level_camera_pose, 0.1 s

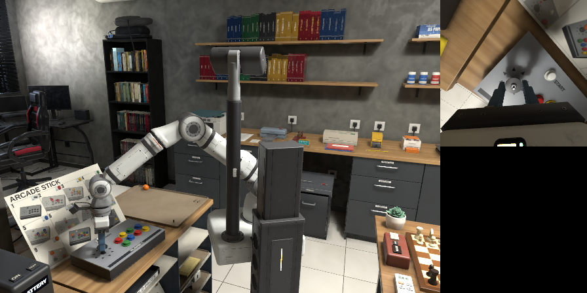R -428 647 1019, -7 100 -3, -37 0 93, 37. Base. Camera 1533, 0 27 96, 100 0 0
R393662505493600497463500593037 B500500500

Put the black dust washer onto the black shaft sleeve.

R393663505499600500463500593000
